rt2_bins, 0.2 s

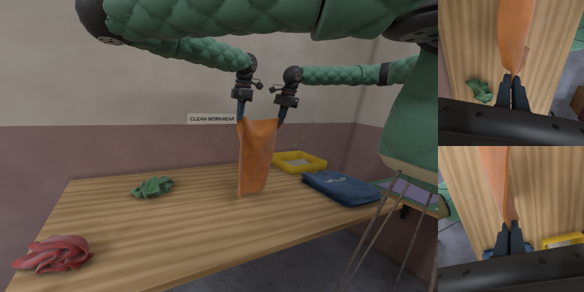R 666 -35 401, 7 10 -99, 100 2 7, 3. L 664 194 420, 8 -1 -100, -99 15 -8, 4. Base. Camera -72 625 531, 87 -40 -28, -40 -91 7

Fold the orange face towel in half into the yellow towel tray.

0 129 128 133 117 125 125 253 129 132 124 128 127 146 249 128 128 128
